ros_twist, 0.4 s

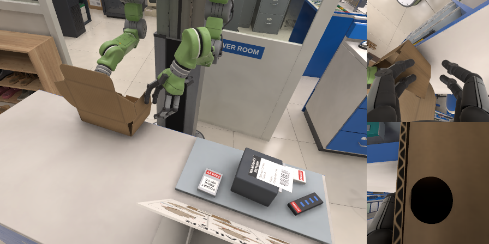R 483 -159 38, 84 0 -54, 3 100 5, 3, tips 19 -14 144, 18 5 145, -18 5 145, -18 -13 145. L 441 114 107, 24 -40 -88, 59 78 -19, 55, tips 18 36 146, 18 -35 147, -18 -33 146, -18 35 147. Base. Camera 950 368 573, -70 -21 -68, -34 94 6

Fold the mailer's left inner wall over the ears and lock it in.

right_twist: {linear: {x: 0.001, y: 0.000, z: 0.000}, angular: {x: 0.00, y: 0.00, z: 0.00}}
right_gripper: {position: 0.000}
right_thumb: {thumb_x: 0.000, thumb_y: 0.000, thumb_z: 0.000}
right_index: {index_x: 0.000, index_y: 0.000, index_z: 0.000}
right_middle: {middle_x: 0.000, middle_y: 0.000, middle_z: 0.000}
right_ring: {ring_x: 0.000, ring_y: 0.000, ring_z: 0.000}
left_twist: {linear: {x: 0.006, y: -0.076, z: -0.012}, angular: {x: -0.46, y: 0.62, z: 0.72}}
left_gripper: {position: 0.055}
left_thumb: {thumb_x: 0.000, thumb_y: 0.000, thumb_z: 0.000}
left_index: {index_x: 0.000, index_y: 0.000, index_z: 0.000}
left_middle: {middle_x: 0.000, middle_y: -0.003, middle_z: 0.001}
left_ring: {ring_x: 0.000, ring_y: 0.000, ring_z: 0.000}
cmd_vel: {linear: {x: 0.000, y: 0.000}, angular: {z: 0.000}}
